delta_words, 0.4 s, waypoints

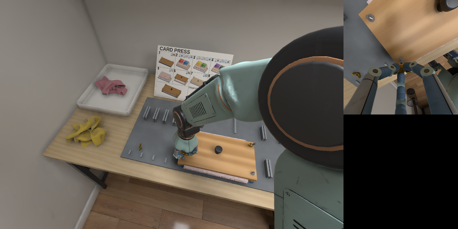R 50 617 283, 0 100 0, 24 0 -97, 12, tips 0 -11 147, 13 7 147, -13 8 147. Base. Camera 738, 0 79 61, 100 0 0

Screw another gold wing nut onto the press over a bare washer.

R left 1 down 9 tipaway 0 close 12t500506497i490496496m510495495
